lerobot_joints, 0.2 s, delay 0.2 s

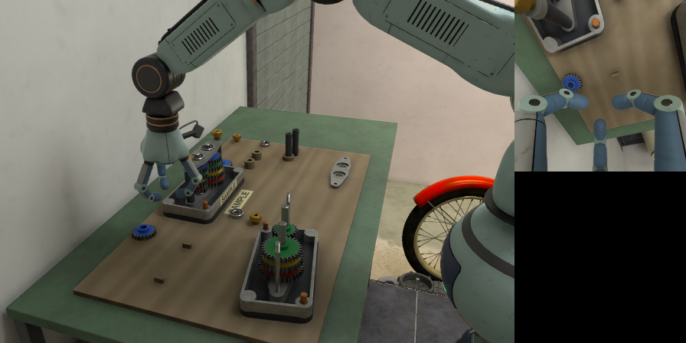R joints -2 51 71 0 50 -128, 626 18 894, 4 1 -100, -64 77 -2, 35, tips 0 -26 132, 22 13 132, -22 12 132. Torso joints 303. Base. Camera 187 712 1353, 30 -84 -45, -94 -33 -1
{"j1.pos": -1.5, "j2.pos": 50.9, "j3.pos": 70.7, "j4.pos": 0.1, "j5.pos": 50.2, "j6.pos": -128.4, "grip.pos": 25, "thumb_x.pos": 0.0, "thumb_y.pos": -26.2, "thumb_z.pos": 132.1, "index_x.pos": 22.2, "index_y.pos": 13.0, "index_z.pos": 132.5, "middle_x.pos": -21.8, "middle_y.pos": 12.4, "middle_z.pos": 132.5, "t1.pos": 303.2, "forward.pos": 0.0, "left.pos": 0.0, "turn_left.pos": 0.0}

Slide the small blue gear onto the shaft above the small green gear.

{"j1.pos": -0.4, "j2.pos": 69.1, "j3.pos": 40.9, "j4.pos": 0.4, "j5.pos": 60.6, "j6.pos": -127.7, "grip.pos": 25, "thumb_x.pos": 0.0, "thumb_y.pos": -26.2, "thumb_z.pos": 132.0, "index_x.pos": 22.4, "index_y.pos": 13.3, "index_z.pos": 132.5, "middle_x.pos": -22.4, "middle_y.pos": 12.6, "middle_z.pos": 132.6, "t1.pos": 303.1, "forward.pos": 0.0, "left.pos": -0.1, "turn_left.pos": 0.0}
